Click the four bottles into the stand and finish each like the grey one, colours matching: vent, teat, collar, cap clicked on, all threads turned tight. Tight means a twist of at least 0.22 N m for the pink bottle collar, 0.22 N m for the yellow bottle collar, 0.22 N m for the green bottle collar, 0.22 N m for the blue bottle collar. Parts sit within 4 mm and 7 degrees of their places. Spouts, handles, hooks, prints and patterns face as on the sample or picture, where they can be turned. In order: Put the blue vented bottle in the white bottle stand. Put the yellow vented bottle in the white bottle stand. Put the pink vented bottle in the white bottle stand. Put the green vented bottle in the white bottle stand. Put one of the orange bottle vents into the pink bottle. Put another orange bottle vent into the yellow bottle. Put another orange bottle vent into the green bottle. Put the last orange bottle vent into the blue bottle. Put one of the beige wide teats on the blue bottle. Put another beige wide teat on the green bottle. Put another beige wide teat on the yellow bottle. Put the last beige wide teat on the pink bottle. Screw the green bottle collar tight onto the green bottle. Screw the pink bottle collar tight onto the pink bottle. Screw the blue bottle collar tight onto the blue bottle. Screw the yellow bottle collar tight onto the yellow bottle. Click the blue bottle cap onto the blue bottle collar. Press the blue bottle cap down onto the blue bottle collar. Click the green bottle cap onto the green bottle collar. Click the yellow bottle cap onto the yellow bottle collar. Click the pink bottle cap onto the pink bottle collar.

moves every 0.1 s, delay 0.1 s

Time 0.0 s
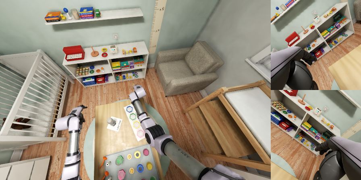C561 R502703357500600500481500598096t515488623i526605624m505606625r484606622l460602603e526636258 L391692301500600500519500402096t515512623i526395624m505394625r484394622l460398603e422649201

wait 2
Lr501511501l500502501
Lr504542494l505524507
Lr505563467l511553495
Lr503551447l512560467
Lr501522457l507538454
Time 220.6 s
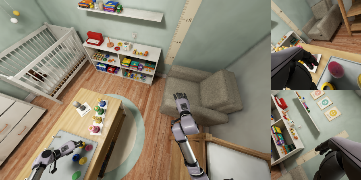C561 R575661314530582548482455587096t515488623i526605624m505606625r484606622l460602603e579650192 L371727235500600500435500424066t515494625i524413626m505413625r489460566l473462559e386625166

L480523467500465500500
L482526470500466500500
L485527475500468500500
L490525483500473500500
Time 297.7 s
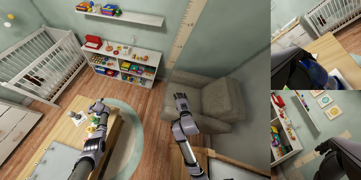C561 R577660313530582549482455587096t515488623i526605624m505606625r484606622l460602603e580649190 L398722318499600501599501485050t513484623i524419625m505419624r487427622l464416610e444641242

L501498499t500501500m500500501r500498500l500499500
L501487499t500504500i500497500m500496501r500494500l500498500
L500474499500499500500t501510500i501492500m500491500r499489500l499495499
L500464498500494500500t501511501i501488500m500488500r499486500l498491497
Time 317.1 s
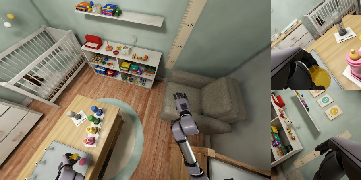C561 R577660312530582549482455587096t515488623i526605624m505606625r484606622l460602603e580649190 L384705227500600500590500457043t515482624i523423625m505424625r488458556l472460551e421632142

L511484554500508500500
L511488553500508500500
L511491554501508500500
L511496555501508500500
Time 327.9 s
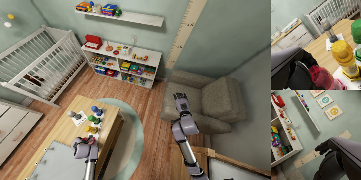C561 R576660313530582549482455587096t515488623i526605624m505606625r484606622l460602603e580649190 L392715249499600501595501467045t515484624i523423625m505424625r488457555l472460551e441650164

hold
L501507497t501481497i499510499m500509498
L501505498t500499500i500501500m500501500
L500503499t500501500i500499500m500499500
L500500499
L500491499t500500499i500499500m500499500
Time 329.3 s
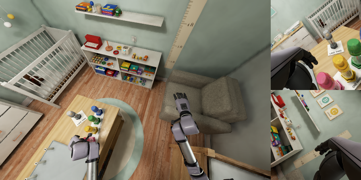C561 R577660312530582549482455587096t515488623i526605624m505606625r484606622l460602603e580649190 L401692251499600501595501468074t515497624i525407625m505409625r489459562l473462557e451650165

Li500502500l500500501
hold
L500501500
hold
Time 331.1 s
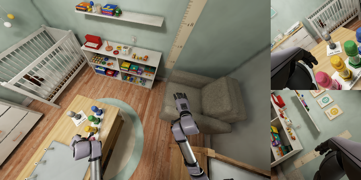C561 R577660313530582549482455587096t515488623i526605624m505606625r484606622l460602603e580649190 L404690252499600501595501468075t515498624i525408625m505408625r489460566l473462560e456651167

done
